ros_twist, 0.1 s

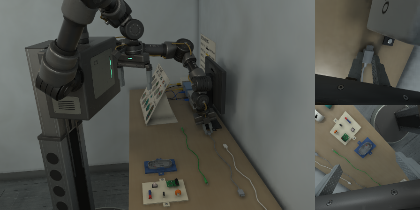R 305 -98 412, 0 0 -100, -97 23 0, 110. L 549 335 19, 21 18 -96, 91 31 26, 19. Base. Camera 662 -1139 755, -24 90 -37, 97 24 -4

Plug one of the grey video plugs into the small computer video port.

right_twist: {linear: {x: 0.000, y: 0.000, z: 0.000}, angular: {x: 0.00, y: 0.00, z: 0.00}}
right_gripper: {position: 0.110}
left_twist: {linear: {x: -0.078, y: -0.030, z: 0.001}, angular: {x: 0.00, y: 0.00, z: 0.00}}
left_gripper: {position: 0.000}
cmd_vel: {linear: {x: 0.000, y: 0.000}, angular: {z: 0.00}}
